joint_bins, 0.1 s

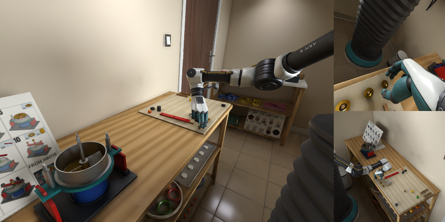R joints 14 52 64 82 -105 -117, 311 -518 39, 0 0 -100, -18 98 0, 35, tips 15 21 124, 24 72 125, 6 72 126, -10 40 66, -22 39 59. Torso joints 389. Base. Camera 416 199 425, 8 -91 -41, -99 -10 2

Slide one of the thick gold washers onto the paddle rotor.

131 126 123 125 127 125 77 128 132 128 128 124 128 128 124 128 128 128 128 128 128 128 128 128 128 128
